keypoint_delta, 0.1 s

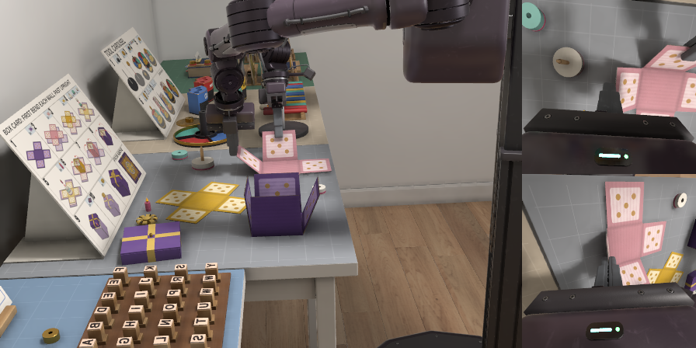R 14 499 1521, 0 92 -39, -2 -39 -92, 0. L -98 511 1453, -2 96 29, 100 2 -2, 0. Base. Camera 568, -2 37 93, 100 6 0

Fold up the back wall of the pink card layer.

R501504500497498495498501504 L510491500508499500508500501 B500500500
